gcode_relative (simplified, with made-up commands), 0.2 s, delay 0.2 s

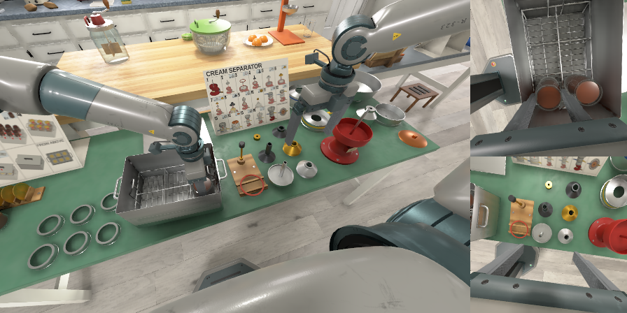R 421 -364 260, 0 0 -100, 0 -100 0, 128. L 439 -11 126, 0 0 -100, 100 -7 0, 66. Base. Camera 126 -26 654, 58 -19 -79, -32 -95 0

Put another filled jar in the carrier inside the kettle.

T2 G91 G1 X-0.4 Y0.1 Z0.1 A0.1 B0.0 C0.0 S81.0
